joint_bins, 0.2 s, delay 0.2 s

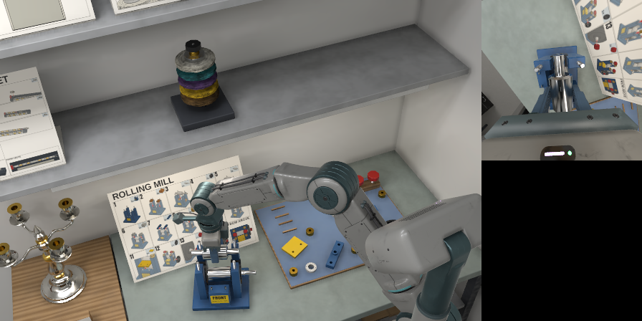R joints -26 41 23 81 -17 61 -19, 510 383 179, 0 0 -100, 94 -33 0, 41. Torso joints 579. Base. Camera -442 553 1417, 71 -20 -68, -33 -94 -6

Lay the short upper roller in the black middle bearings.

128 128 128 128 128 128 128 73 128 128 128 128
